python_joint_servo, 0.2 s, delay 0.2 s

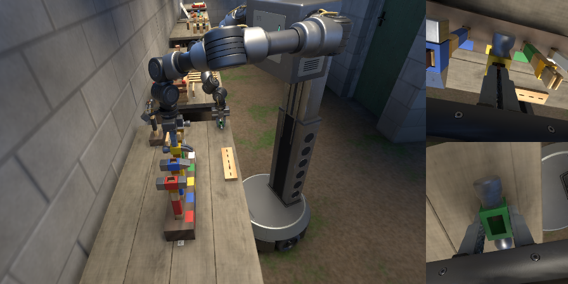R joints 47 49 -121 113 -31 -47 64, 211 -316 21, 0 0 -100, -95 32 0, 32. L joints 95 7 -115 72 -68 12 -44, 596 108 291, 0 0 -100, -34 -94 0, 4. Torso joints 871. Base. Camera 714 841 818, -29 -75 -59, -92 39 -5
right.servo_j([0.817, 0.857, -2.119, 1.969, -0.538, -0.822, 1.113])
right.gripper.move(0.032)
left.servo_j([1.652, 0.121, -2.007, 1.248, -1.189, 0.208, -0.771])
left.gripper.move(0.004)
torso.move(0.871)
base.move(0.000, 0.000, 0.000)

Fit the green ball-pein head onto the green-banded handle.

right.servo_j([1.025, 0.775, -2.112, 2.140, -0.898, -0.803, 1.327])
right.gripper.move(0.000)
left.servo_j([1.642, 0.119, -2.012, 1.243, -1.183, 0.202, -0.773])
left.gripper.move(0.023)
torso.move(0.873)
